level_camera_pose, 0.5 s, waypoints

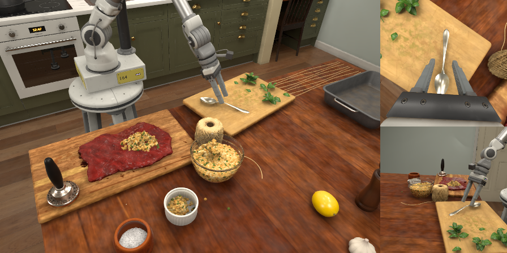R 138 573 880, 41 90 -16, -38 0 -93, 44. Camera 641, 1 64 77, 100 -2 0
R534643470541590484462500407044

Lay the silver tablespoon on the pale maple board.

R528618473541590483462500408080
